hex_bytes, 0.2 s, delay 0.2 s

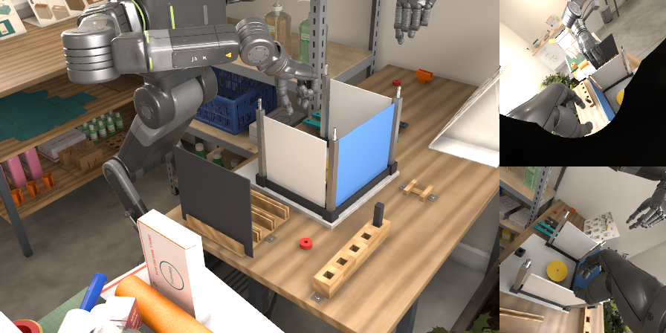R 78 546 1054, 8 100 5, 76 -9 64, 23, tips 15 28 125, 24 66 126, 7 66 126, -10 40 66, -22 39 59. L 337 436 1160, -1 100 0, 67 1 74, 18, tips 15 -24 124, 15 -70 126, 6 -44 75, -10 -41 66, -21 -40 59. Base. Camera 1629, -3 56 83, 100 5 0

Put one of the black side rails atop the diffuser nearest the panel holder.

800800800800800800C2A800800800800800800800800800800800800800800800800800800800800800CFD800800800800800800800800800800800800800800800800800800
